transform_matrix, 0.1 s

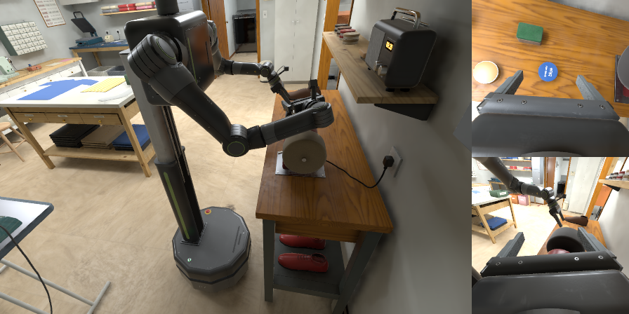R 495 72 1181, -33 94 -13, 93 35 16, 110. L 454 471 1017, 59 -2 -80, 6 -100 8, 110. Camera 459 -817 1553, -22 78 -59, 97 20 -9
right matrix: -0.192 0.925 -0.327 0.495 0.074 0.345 0.936 0.072 0.979 0.156 -0.135 1.181; gripper: 0.110
left matrix: 0.802 0.064 0.594 0.454 0.096 -0.995 -0.023 0.471 0.590 0.075 -0.804 1.017; gripper: 0.110

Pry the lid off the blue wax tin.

right matrix: -0.108 0.936 -0.335 0.508 0.026 0.339 0.940 0.122 0.994 0.093 -0.061 1.186
left matrix: 0.764 0.034 0.644 0.451 0.054 -0.998 -0.012 0.471 0.643 0.044 -0.765 0.972
